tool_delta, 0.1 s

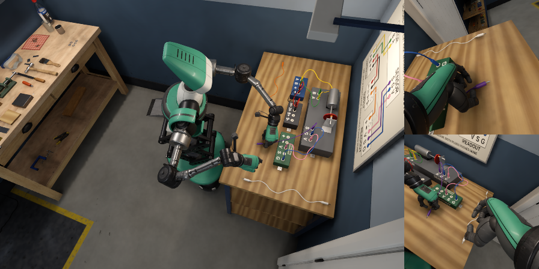R 112 1117 479, 5 94 35, 98 3 -21, 9, tips 18 30 107, 18 64 108, 6 44 74, -10 40 66, -22 39 60. L 223 1326 684, -24 97 3, 1 -3 100, 9, tips 17 -30 107, 18 -64 108, 6 -43 75, -10 -40 66, -22 -39 60. Base. Camera 1347, -10 86 50, 99 11 0

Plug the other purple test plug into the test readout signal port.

R500500500500500500501t500499500i500500500m500500500r500499500l500500500 L501498513500500500499t500500500m500500500r500500499l501500500 B500500500
